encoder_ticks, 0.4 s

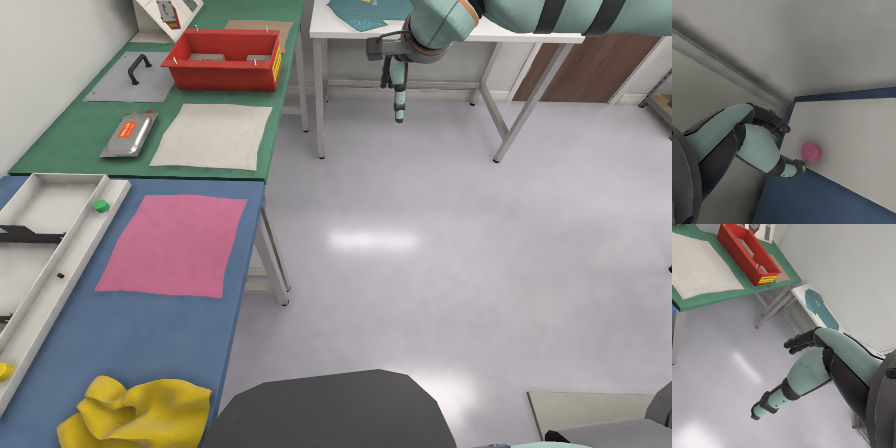R joints 109 62 -92 103 -126 76 -131, 555 -153 294, 0 0 -100, 100 0 0, 81, tips 13 -10 103, 18 89 104, 3 89 105. L joints -41 47 71 50 49 -81 80, -222 817 66, -4 -4 -100, 74 -67 0, 44, tips 13 -11 105, 20 -67 105, 5 -68 105. Torso joints 280. Base. Camera 111 -6 578, 57 -7 -82, -11 -99 1
3283,2757,999,3215,612,2910,554,81,13,-10,103,18,89,104,3,89,105,1578,2587,2855,2612,2604,1124,2958,44,13,-11,105,20,-67,105,5,-68,105,280,0,0,2048

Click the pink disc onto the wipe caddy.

3284,2757,999,3216,612,2910,554,81,13,-10,103,18,89,104,3,89,105,1615,2601,2820,2529,2568,1205,2930,32,13,-18,105,20,-60,105,5,-61,105,280,0,0,2048
